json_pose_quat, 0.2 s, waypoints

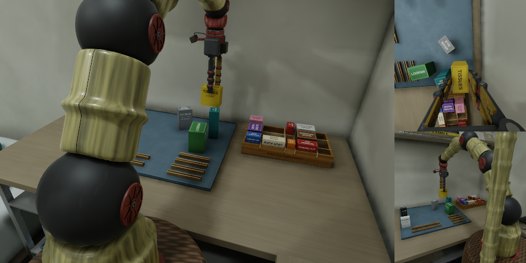R 742 -137 189, 0 1 -100, 97 -25 0, 41. Base. Camera -209 -159 515, 87 7 -49, 9 -100 1
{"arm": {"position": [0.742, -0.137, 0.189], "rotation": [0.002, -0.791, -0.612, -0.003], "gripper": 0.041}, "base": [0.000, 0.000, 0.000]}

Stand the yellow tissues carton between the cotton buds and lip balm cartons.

{"arm": {"position": [0.732, -0.194, 0.189], "rotation": [0.000, -0.786, -0.619, 0.002], "gripper": 0.038}}
